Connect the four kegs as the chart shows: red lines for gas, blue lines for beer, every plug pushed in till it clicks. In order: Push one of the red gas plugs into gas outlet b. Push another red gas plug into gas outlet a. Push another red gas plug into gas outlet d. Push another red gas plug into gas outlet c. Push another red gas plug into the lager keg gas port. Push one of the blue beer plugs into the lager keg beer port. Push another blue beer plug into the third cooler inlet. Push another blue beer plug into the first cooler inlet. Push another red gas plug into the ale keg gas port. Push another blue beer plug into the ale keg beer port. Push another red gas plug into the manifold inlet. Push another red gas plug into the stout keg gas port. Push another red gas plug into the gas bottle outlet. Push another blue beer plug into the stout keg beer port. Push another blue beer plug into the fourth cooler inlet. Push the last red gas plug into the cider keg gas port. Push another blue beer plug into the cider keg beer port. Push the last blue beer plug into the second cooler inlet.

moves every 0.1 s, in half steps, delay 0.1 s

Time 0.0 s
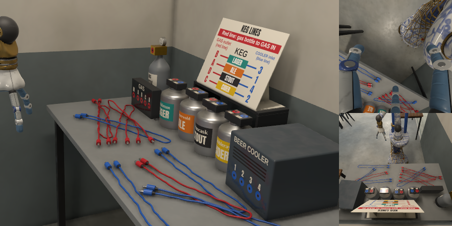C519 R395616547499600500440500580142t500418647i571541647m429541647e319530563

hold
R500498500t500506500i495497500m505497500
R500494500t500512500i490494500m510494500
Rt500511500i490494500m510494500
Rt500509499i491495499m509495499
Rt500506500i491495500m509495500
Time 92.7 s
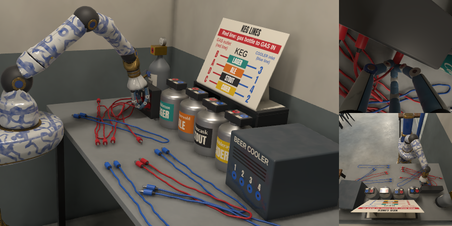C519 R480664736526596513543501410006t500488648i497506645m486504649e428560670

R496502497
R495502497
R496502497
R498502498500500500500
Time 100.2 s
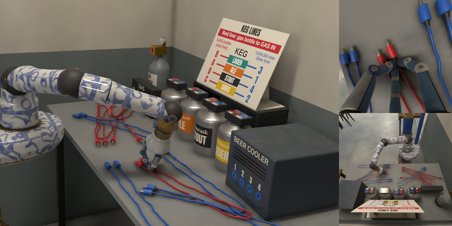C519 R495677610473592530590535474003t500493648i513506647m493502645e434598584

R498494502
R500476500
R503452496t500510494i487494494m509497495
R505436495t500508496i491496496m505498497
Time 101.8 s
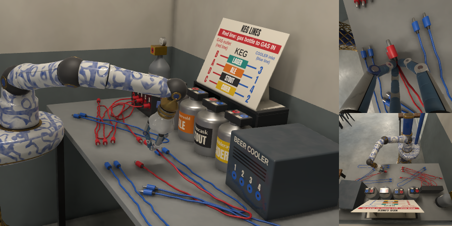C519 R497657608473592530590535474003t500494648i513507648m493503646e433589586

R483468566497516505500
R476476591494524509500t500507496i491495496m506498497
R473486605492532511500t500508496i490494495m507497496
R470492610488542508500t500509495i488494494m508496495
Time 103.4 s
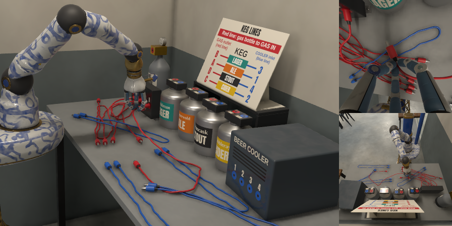C519 R475650690507597523492524403002t500494647i513507647m494503646e425552619

R469496612503542486500
R467496612503532486500
R469498612503522486500
R474508611501514486500
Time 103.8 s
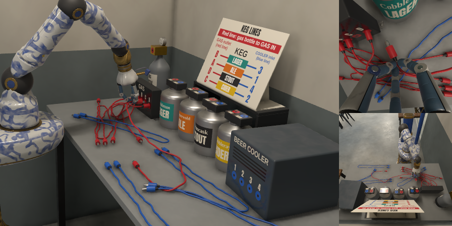C519 R469650714522596520465527410002t500494647i513507647m494503646e421545643

R477520605499508485500
R488538581498504489500
R500552553499500494500
R507548526
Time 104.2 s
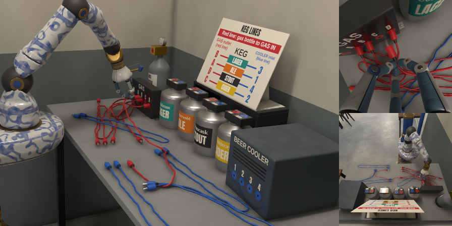C519 R465654734531593517461529412002t500494647i513507647m494503646e420549661

R506534509
R504516501
Rt500508496i489494495m507496496
Rt500506497i492496496m505498497
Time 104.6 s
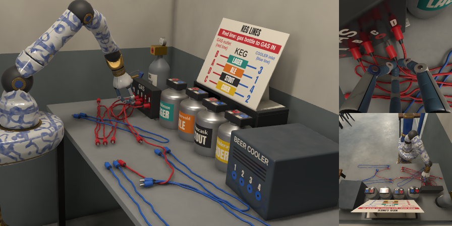C519 R466662738532593517462529412002t500494647i513507647m494503646e423554666

hold
Ri491496496
hold
hold
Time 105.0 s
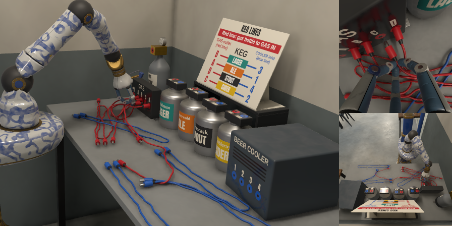C519 R466662738532593517462530412003t500494647i514507648m493504646e423553666

R502498500
hold
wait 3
R500500500
hold
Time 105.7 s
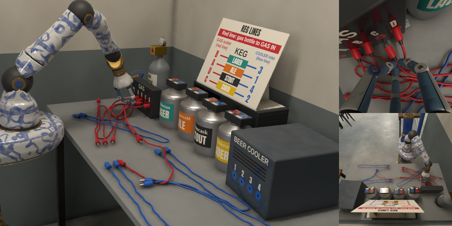C519 R466662738532593517462530412003t500494647i514507648m493504646e423554666

hold
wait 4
R499502506500506498500
R498506512503512496500
R496510520504518493500
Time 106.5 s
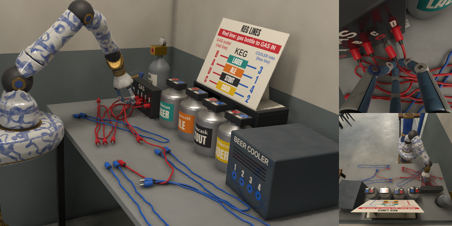C519 R466662738533593517462530412003t500494647i514507648m494504646e423554667

R496512522504522493500
R498508518503516495500i490495495m505496497
R502504511503508496500t500507496i489494494m506496496
R503502505t500506497i490495495m505496497
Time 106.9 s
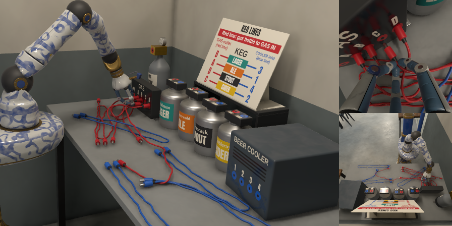C519 R466664742539591515452534419004t500494647i514507648m494504646e420555673

Ri490495496m504497498
hold
Ri490495496
hold
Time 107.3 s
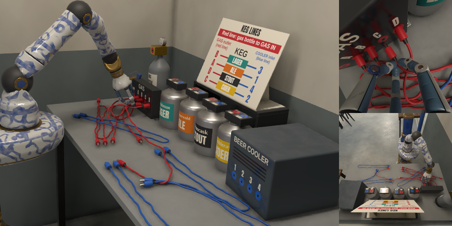C519 R466664743540591515451535420003t500494647i514508648m495504646e420555674

hold
R498500500501504496500
R496500499504506493500
R496500499507510487500
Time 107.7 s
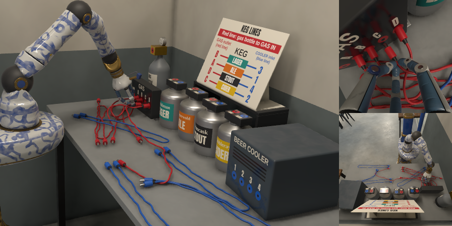C519 R466664743540590515451535420004t500494647i514507648m494504646e420555675

R496500499509512484500
R497500504507508487500
R500500502503504495500t500507496i488494494m506495496
Rt500508496i487494494m507495496
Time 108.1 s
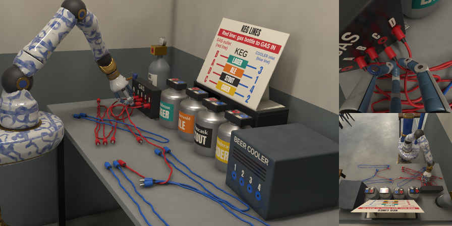C519 R466664743550585516449544426004t500494647i515507648m494505646e414553678

R500500500500502500500t500509495i486493493m508494495
R500500502t500508496i487494494m506496496
Rt500506497i490496495m503497498
Ri489495495
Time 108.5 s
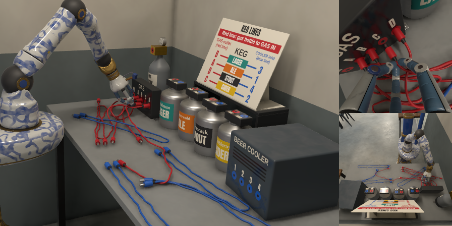C519 R466664743550585516449544426003t500494647i514507648m495504646e414553679

Rt500507497m504496497
Rt500508496i487494494m506495496
R498500500501500496500t500507497i489495495m505496497
R496500499504502491500t500507496i488494494m506495496
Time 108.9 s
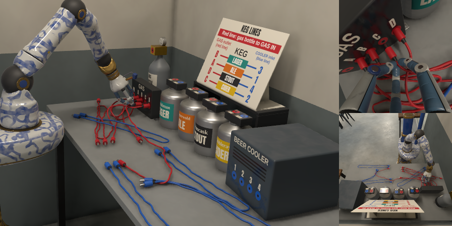C519 R466664743550585516449544426003t500494647i515507648m495505646e414553679

R496500499506502489500t500506497i490495495m503496498
R500500500506502491500i489495495m504496497
R502500502503502495500t500508496i487494494m506495496
Rm507494496
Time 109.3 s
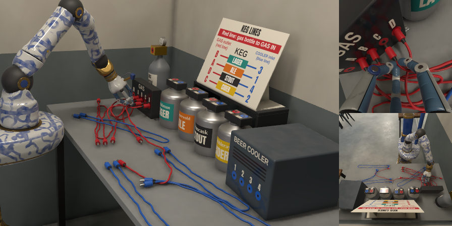C519 R466664743556581518451550428003t500494647i515507648m495505646e411553681

Rm506495496
Rm507494496
Rt500510495i485492492m508493495
R502502500i484492492m509493494
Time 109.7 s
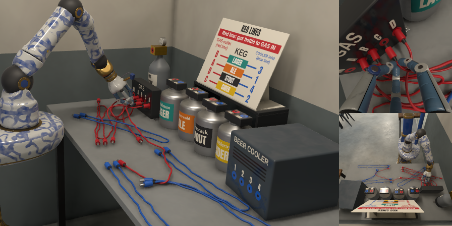C519 R466664743557580518451550429003t500494647i515507648m495505646e411553681

R504502501502502498500
R507502504t500507496i488494494m505495496
R511500506500502498500t500506497i490495495m504496497
R513500505t500505498i491495496m503496498
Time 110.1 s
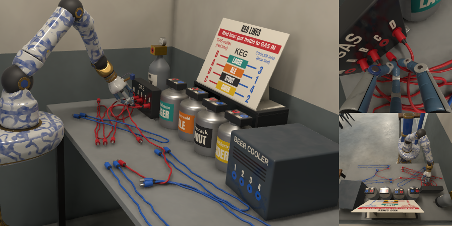C519 R467665743557580519451551430002t500495647i513507648m496505646e411553681

R511500504
R507500504
Rt500505497
hold
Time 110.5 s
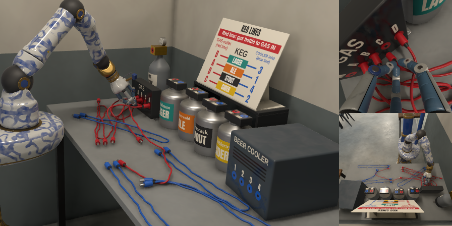C519 R469665744558580518451552430003t500495647i514507648m495505646e412554682

hold
Rt500506497i490495495m504495497
hold
R498500500500502498500i490494495m505495497
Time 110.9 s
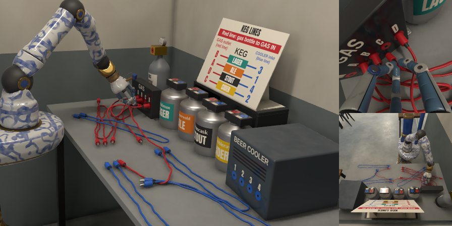C519 R469665744558580518451552430003t500494647i513507648m495505646e412554682

R495500497501504494500t500507497
R493502494505510487500
R491504496511516478500
R490504498514522472500t500508496i488494494m506495496
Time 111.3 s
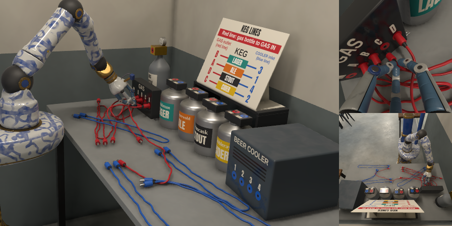C519 R468665744564575517451557434002t500494647i513507648m495504646e410554684

R490502498517522469500t500509495i487494493m507494495
R490502498517522467500i486493493m508494495
R490502498517520469500t500510495i485492492m509493494
R492504498515516475500m510493494
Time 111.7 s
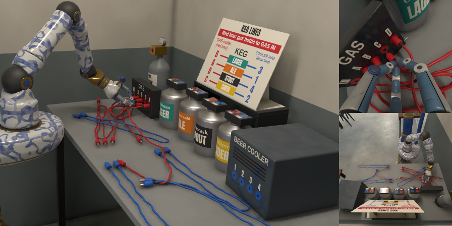C519 R467665743580558514456574449002t500495647i513507648m495505646e406558691

R496504499510510482500
R498502500504506489500t500510494
hold
hold
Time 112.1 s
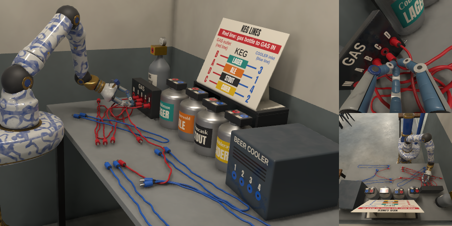C519 R466665743587548512461581456001t500495647i513506648m495505646e404563697

hold
hold
hold
hold
hold
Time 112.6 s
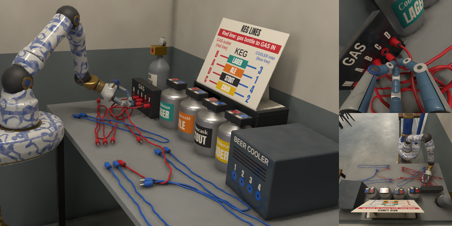C519 R466665743587547512462581456001t500495647i513506648m495504646e404563697

R504502503503502496500
R505502505506504493500
R507502506
R511500506
R511500506
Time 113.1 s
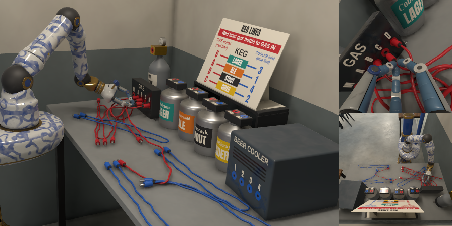C519 R467665743589545511463583458001t500495647i513506648m495504646e404565698

R509500506
Rt500510495i485492492
R507500504
hold
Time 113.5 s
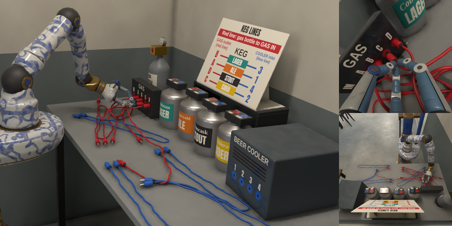C519 R468665744589545511463583458001t500495647i513507648m496505646e405565699

hold
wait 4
R498502498500500498500
R491502494501500496500
R493500496
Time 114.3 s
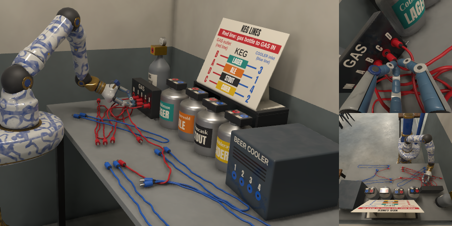C519 R467665744589544511464583458001t500495647i512506648m495505646e405565699

R496500499502500498500
R498500500
R498500500500500498500
hold
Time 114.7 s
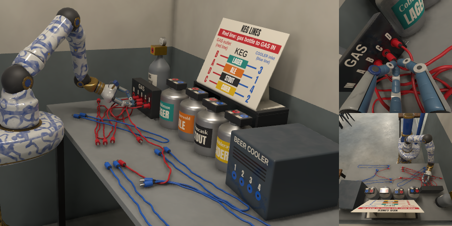C519 R467665743590543512465584459001t500495647i512506648m495504646e404565699

hold
hold
R502500500
R504500501
R506500501
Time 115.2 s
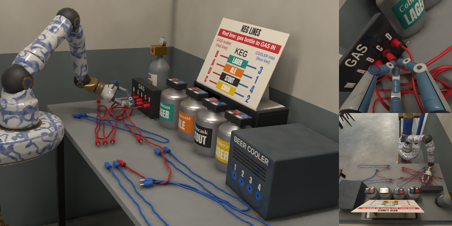C519 R467665743590542512466585459001t500495647i512506648m495505646e404565699

R507500504500498500500
R509498504
R507498504500500500500
R505500503
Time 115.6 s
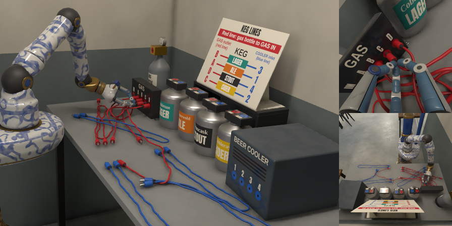C519 R468665744590543513466584459001t500495647i512506648m495505646e405565699

hold
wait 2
R506500501
R509500504
R511500504
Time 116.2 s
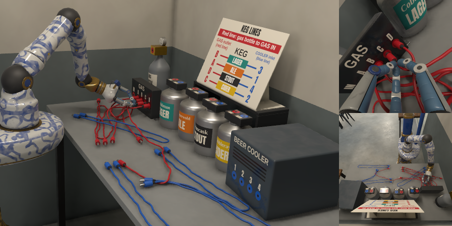C519 R468665744590543513466584459001t500495647i512507648m495505646e405566699

R513500505
R513500505
R513500505
R513500505
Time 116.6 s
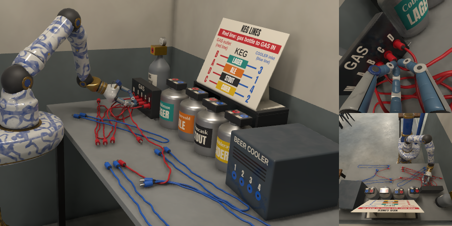C519 R470665745589543513466584459001t500496647i512507648m496505646e405566699

R515500505
R517500507
R517500507t500507497i489493494m506493496
R519502508t500506497i490493494m505494496
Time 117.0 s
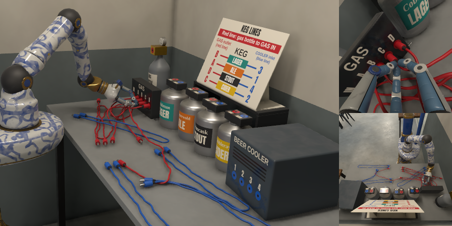C519 R471665745589543513465584459001t500496646i512508648m496506646e406566699

R519502508t500505497
R521502508
R523502509
R525500509
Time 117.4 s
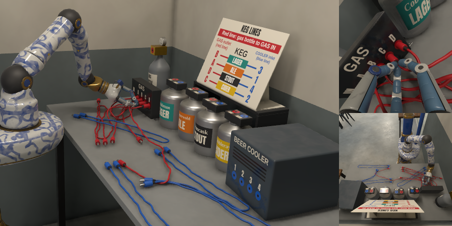C519 R471665746589543513465584458002t500497646i513509648m496507645e406567699

R525500509i489492495
hold
R523502509
hold
hold
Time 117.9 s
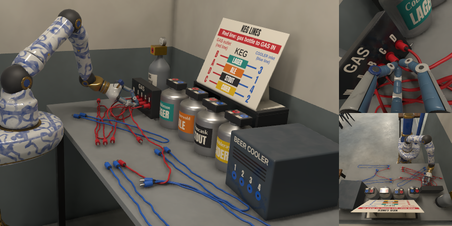C519 R472665746589544512465584458003t500498645i514509648m497509645e406567699

R516498503
R512496500
hold
R515500505
R519500508
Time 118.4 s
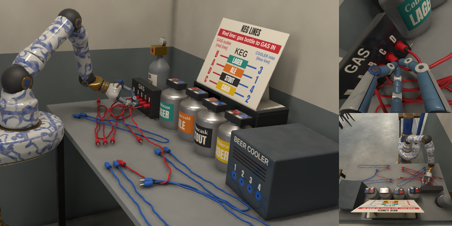C519 R472664746589543512465584458002t500498645i514509648m497508645e406566699

R521500508
R521502508
R519500508m503491498
hold
